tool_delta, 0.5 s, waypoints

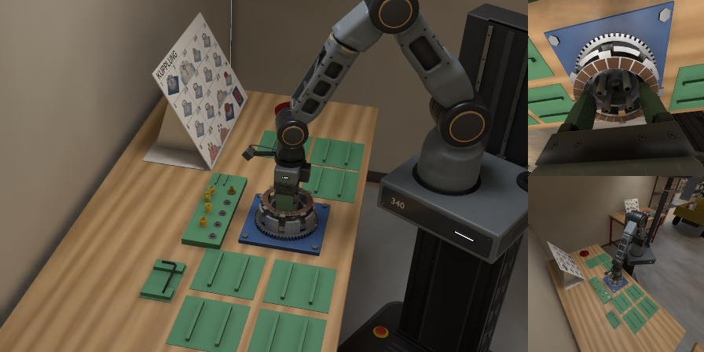R 92 1006 1392, 1 100 0, 21 0 98, 68. Base. Camera 1088, 2 56 83, 100 -4 0

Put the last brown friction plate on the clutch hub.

R500500510500500500502 B500500500
